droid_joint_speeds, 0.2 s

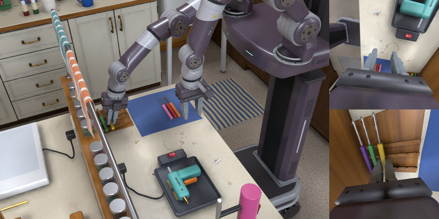R joints -13 98 -6 30 -6 42 -74, 672 -64 828, 28 -1 -96, -96 -2 -28, 12. L joints -3 36 12 110 0 23 -86, 429 173 969, -1 0 -100, 100 2 -1, 40. Torso joints 797. Base. Camera 823 1033 1780, -25 -72 -64, -93 36 -4

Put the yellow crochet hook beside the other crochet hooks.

[0.00, -0.04, 0.02, 0.04, 0.00, -0.02, 0.00, 0.92, 0.00, 0.00, 0.00, 0.00, 0.00, 0.00, 0.00, 0.57, 0.000, 0.000, 0.000, 0.00]
